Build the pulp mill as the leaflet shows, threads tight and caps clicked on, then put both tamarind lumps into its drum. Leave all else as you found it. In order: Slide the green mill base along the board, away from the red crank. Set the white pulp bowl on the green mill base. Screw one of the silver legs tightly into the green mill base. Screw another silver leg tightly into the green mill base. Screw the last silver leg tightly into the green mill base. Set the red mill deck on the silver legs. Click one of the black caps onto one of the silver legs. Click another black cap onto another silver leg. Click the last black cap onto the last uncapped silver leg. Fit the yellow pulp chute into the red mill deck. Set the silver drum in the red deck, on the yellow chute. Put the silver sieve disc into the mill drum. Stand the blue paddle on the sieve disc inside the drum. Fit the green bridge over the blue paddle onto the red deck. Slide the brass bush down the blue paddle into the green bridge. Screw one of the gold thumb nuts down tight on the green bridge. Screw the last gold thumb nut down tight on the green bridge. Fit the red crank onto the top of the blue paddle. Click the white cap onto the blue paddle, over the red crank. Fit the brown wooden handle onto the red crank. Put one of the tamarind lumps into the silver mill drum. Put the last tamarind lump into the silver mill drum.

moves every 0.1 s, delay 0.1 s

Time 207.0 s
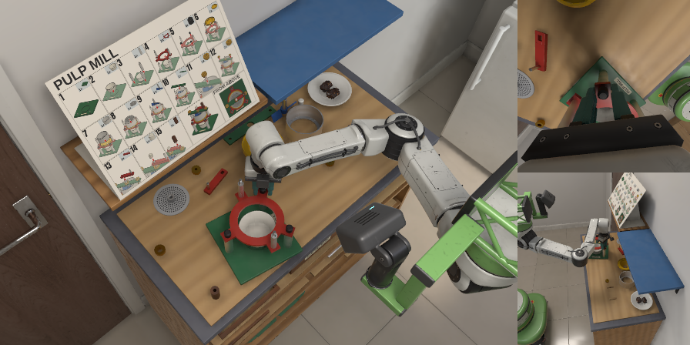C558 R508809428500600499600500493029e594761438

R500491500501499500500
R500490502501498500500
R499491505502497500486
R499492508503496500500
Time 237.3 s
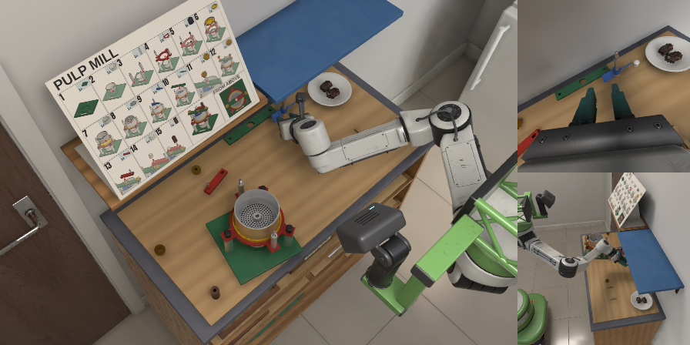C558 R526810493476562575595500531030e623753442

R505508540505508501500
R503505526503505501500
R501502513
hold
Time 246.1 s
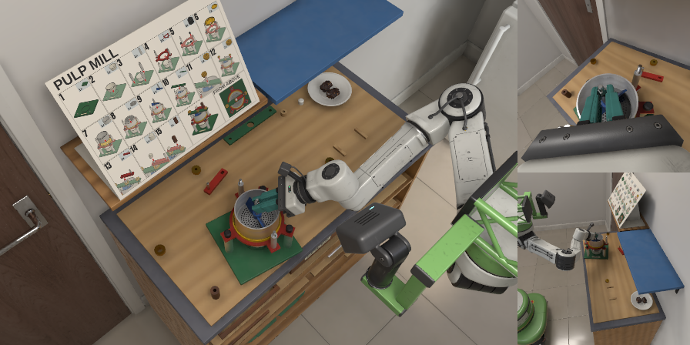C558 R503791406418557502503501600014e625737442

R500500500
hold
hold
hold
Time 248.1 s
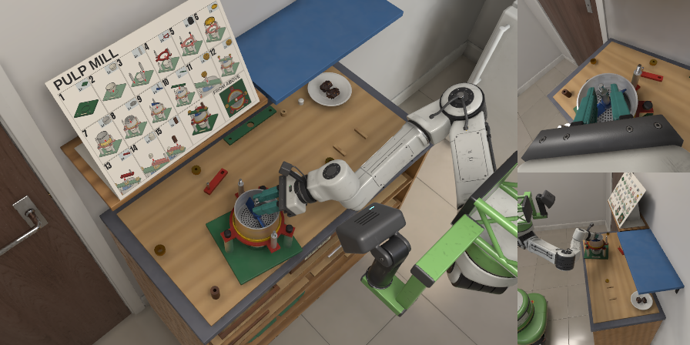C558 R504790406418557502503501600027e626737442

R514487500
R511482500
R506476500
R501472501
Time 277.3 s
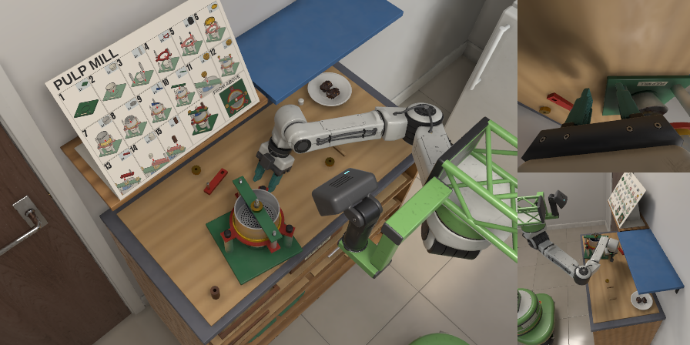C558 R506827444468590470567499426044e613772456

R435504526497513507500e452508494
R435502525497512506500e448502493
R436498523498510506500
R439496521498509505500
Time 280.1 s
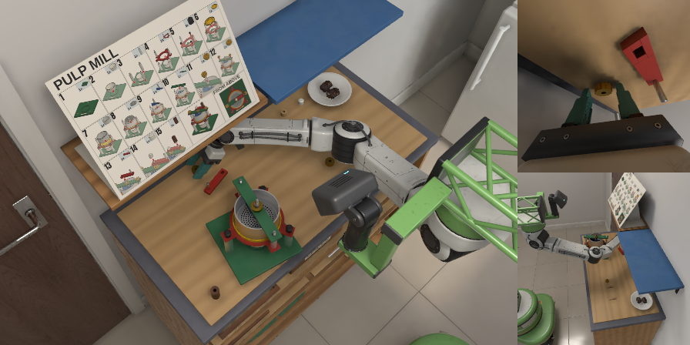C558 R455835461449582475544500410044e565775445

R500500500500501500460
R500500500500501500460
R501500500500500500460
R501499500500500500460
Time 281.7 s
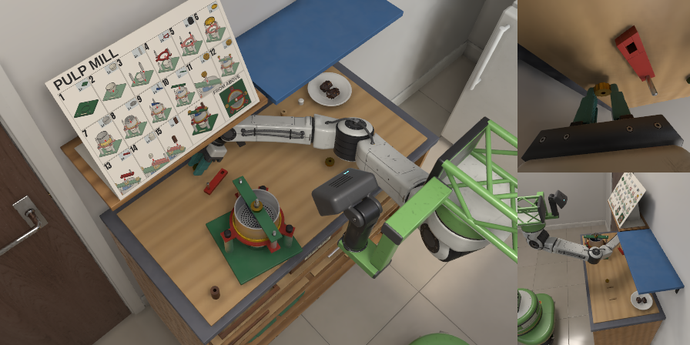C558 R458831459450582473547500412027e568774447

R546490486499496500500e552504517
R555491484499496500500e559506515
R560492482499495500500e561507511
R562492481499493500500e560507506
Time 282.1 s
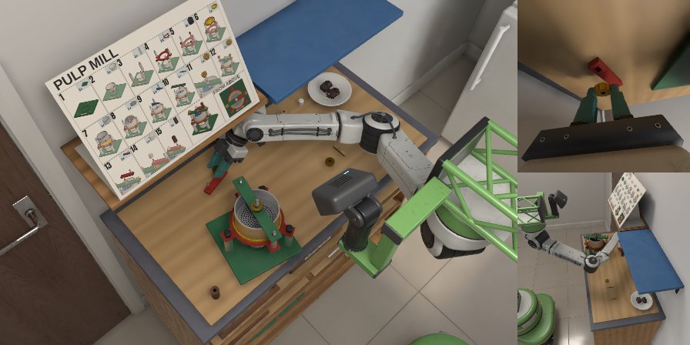C558 R472827455451582471552500414027e588776453

R561492479499490500500e556504502
R560490478500488499500e552501500
R559488475500484499500e546496499
R557485472499481499500e541493498
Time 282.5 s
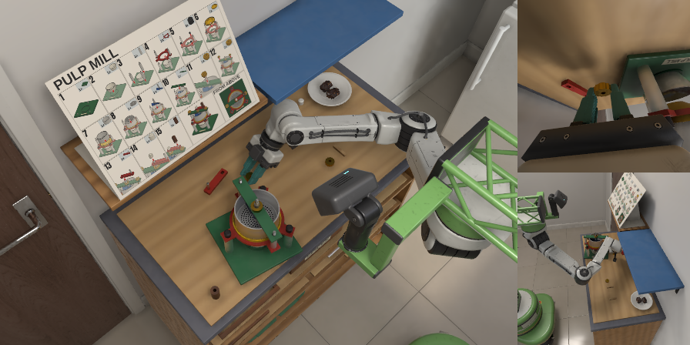C558 R500823445455582465562501422027e612778454

R552481468499476500500e531489499
R545478466500473500500e520487501
R536477466500471499500e506485504
R527477467500471499500e495484506
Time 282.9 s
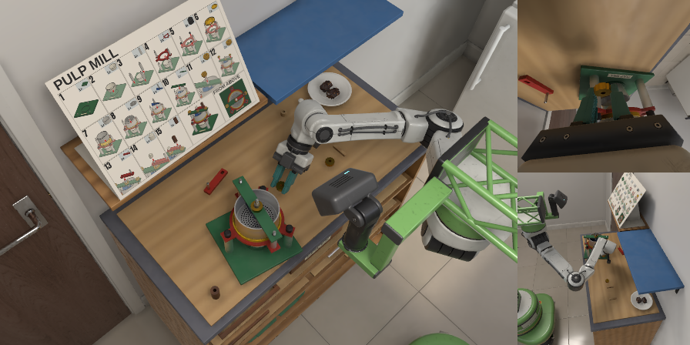C558 R522816432468582453584501445027e626774454

R518476467499470500500e484483508
R512476468499470500500e476483509
R506476469499471500500e469482509
R502476470500471500500e461484507
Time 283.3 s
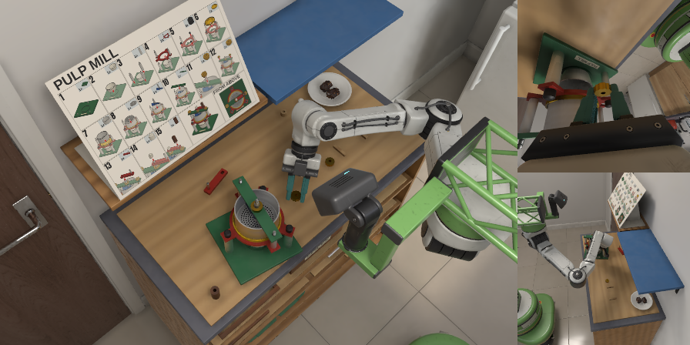C558 R531806419491582444599500484027e622767457

R498476470500471499500e457484506
R495476471500471499500e451484503
R491476471499472500500e448482500
R488476471499472500500
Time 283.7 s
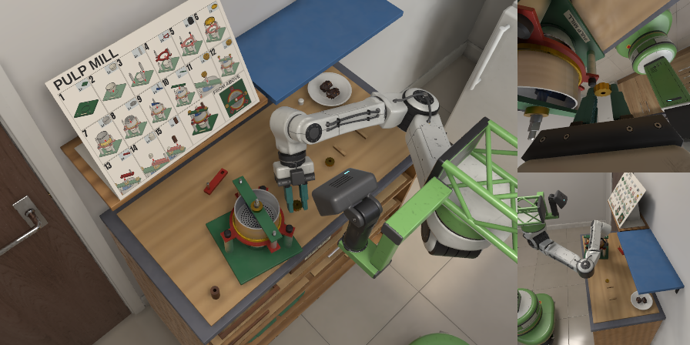C558 R531798408512582444598500521027e604760459

R485476472500472500500e442476492
R483477473500472500500e441466487
R481479474500474500500e445463485
R481481477500476500500e450463480
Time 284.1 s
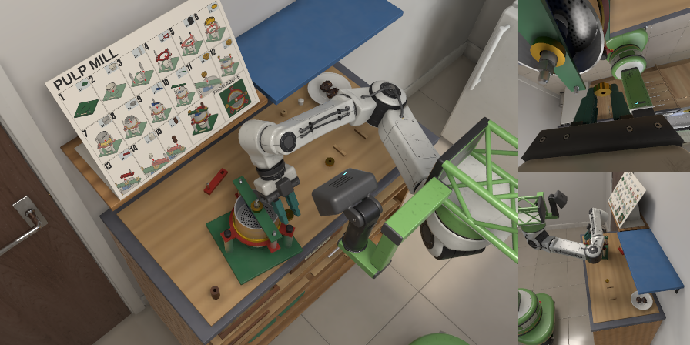C558 R524786395536582455578500562027e580750457

R483485482500482500500e462472482
R488491487500488500500e475479486
R494495494499494501500e488487493
hold
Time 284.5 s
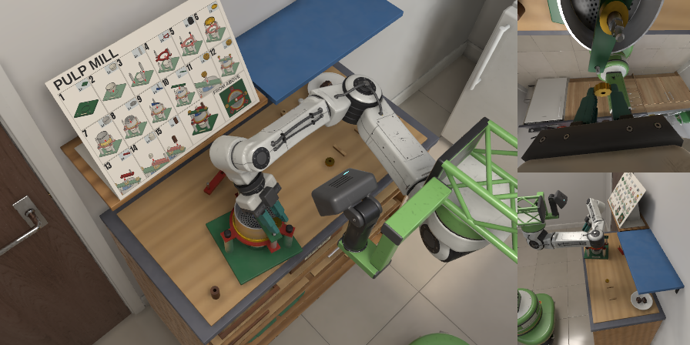C558 R517780387547582467558499581027e563737449

R500499500500500500500
hold
hold
hold
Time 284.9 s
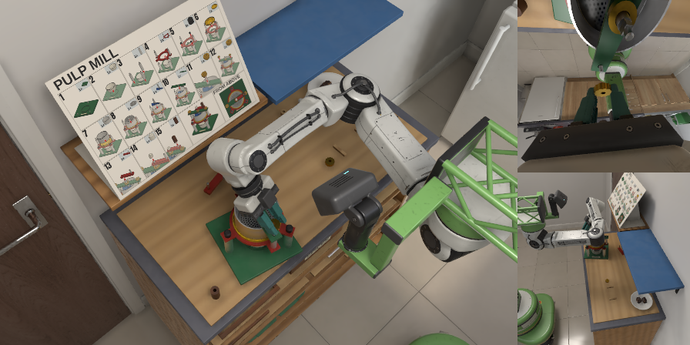C558 R517780386547582468556500583027e562736449

R500501500
R501503500501500501500
R501505500
R501506500501500502500
R501506501501500502500
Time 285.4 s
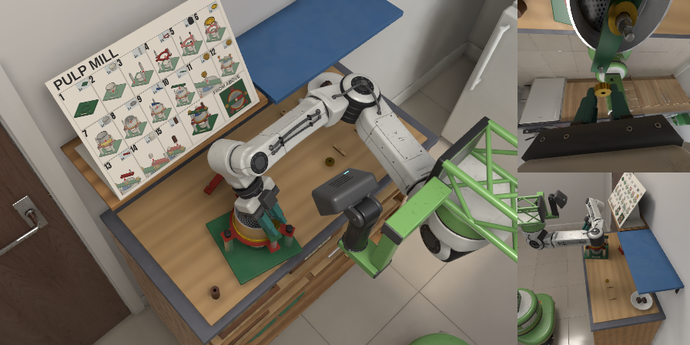C558 R517781386547583468556500583027e563737449

R501506500
R500506500501500501500
R500506500
R500505500
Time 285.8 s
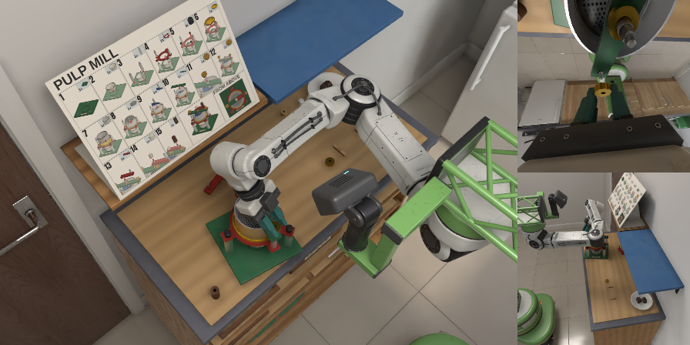C558 R517784386545584470556500583027e563738449

R500505499
R500505499
R500505500
R500505500
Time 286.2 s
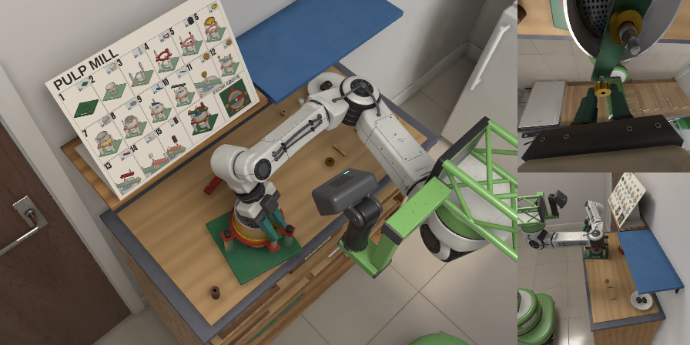C558 R517786386545584470556500583027e563740450

R501506500
R501506500
hold
R500499500
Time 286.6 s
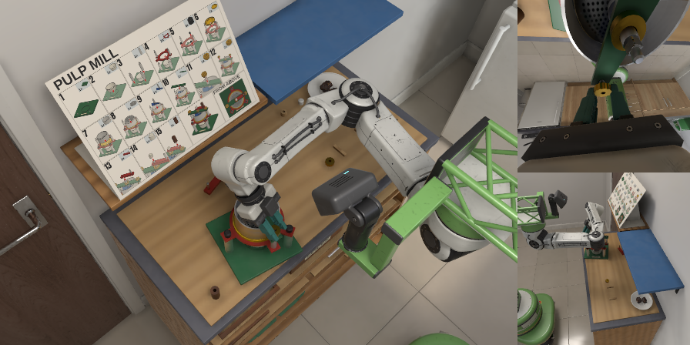C558 R517789386545584470556500583027e563741450

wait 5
R500500500500500500514
hold
hold
hold
hold
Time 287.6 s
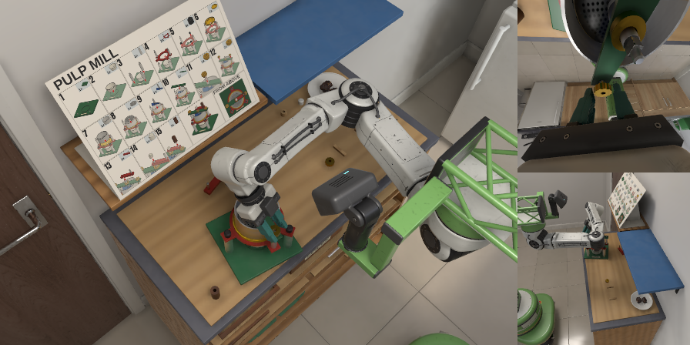C558 R517789386545584470556500583035e563741450

hold
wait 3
R500500500502500503500
R499500501505500507500
R499500501509500513500
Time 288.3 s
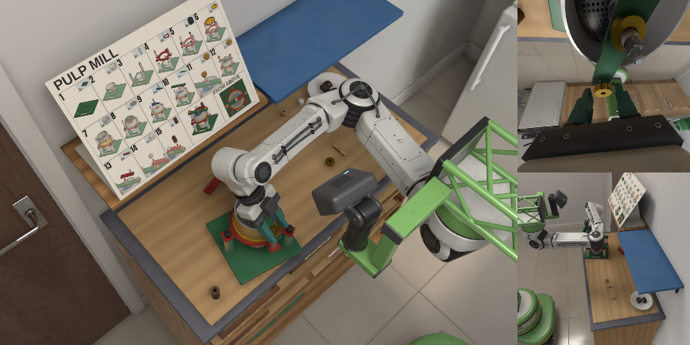C558 R517789386544585471556500583041e564741450

R498501501512500518500
R498502501513500520500e514486506
R498502501513500520500
R498502501511500517500
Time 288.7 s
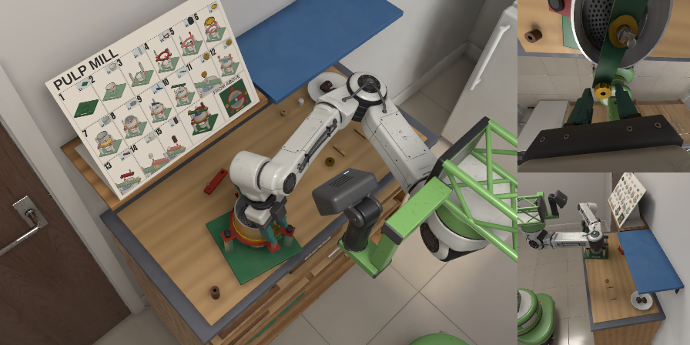C558 R516789387523596485556499583041e568737452

R498502501509500514500
R499502501506500510500
R500501501503500506460
hold
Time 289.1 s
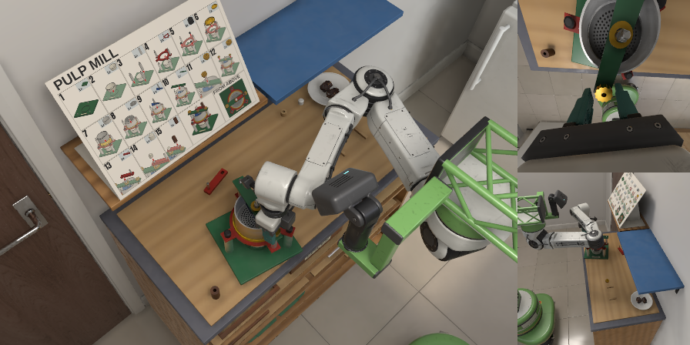C558 R515790387504600498557500582041e571734453

hold
hold
hold
hold
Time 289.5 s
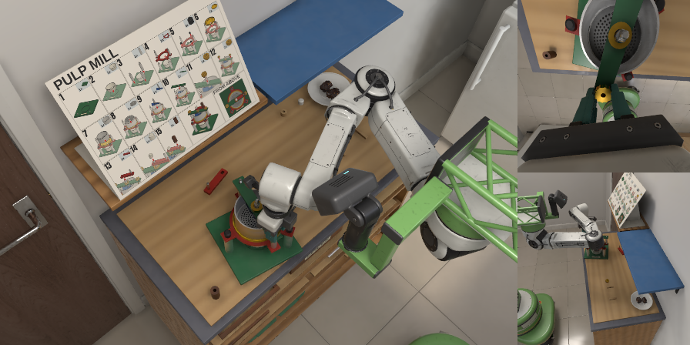C558 R515791387500600499557500582028e571734453

hold
hold
R500500500501514500500e499495499
R500500500501529500500
R500500500500541500500e501491499
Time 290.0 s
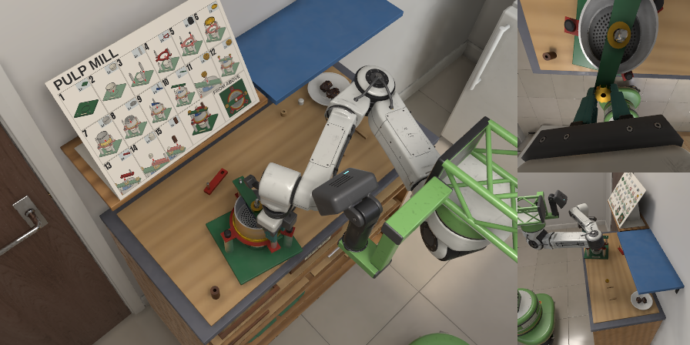C558 R515791387500600500562500578027e571734453

R500500500500548500500
R501501500500552499500e501487498
R501500500500552499500
R502500500500552499500
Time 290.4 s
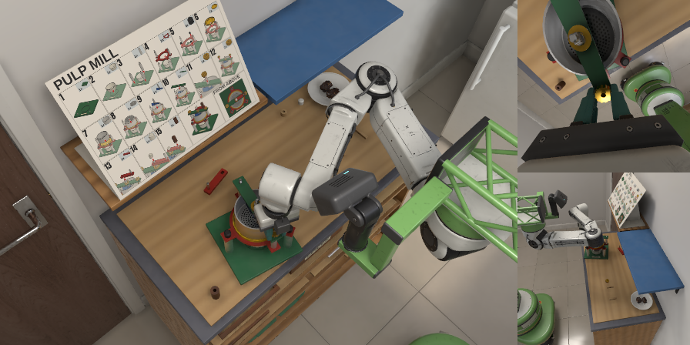C558 R515791387500600500597500524027e572729452

R502500500500553499500
R501500500500553499500e501488498
R501500500500553499500
R501500500500553499500e500488497
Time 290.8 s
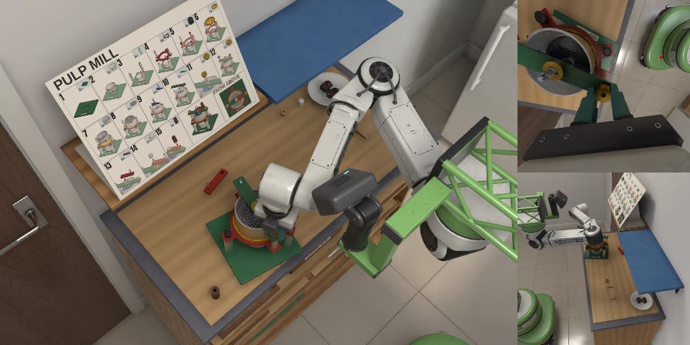C558 R515791387499600500587500451027e572725452

R502500499499553499500
R502500499499552499500e501486496
R502500498499552499500
R502500498499553500500
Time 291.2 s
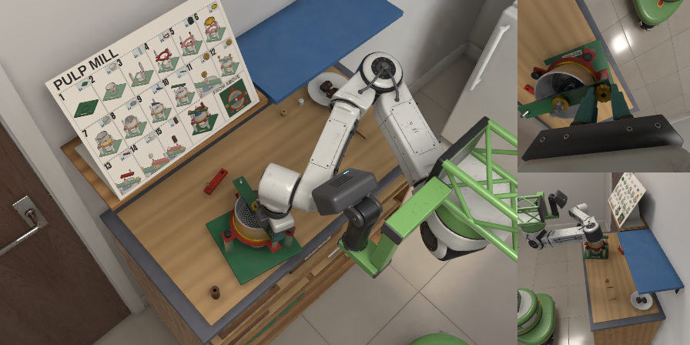C558 R515791388499600500529500404027e572720451

R502500498499553500500
R502500498499552500500e501488496
R502500497499552500500e499502500
R502500497499553500500
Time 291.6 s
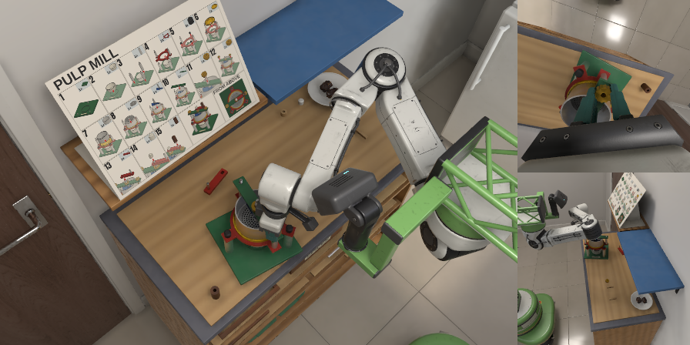C558 R515791388499600501455501411027e573715449

R502500497499553500500
R501500497499552500500
R501500497499551500500
R501500497499545500500
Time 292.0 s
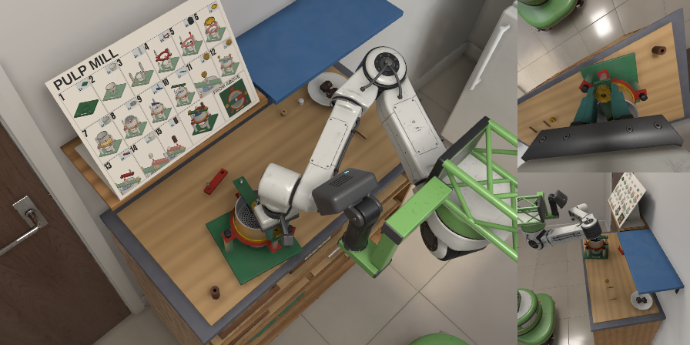C558 R515791388500600501406500467027e573715449

R500500497499536501500e501491497
R500500497499521500500
hold
R500500497499501501500
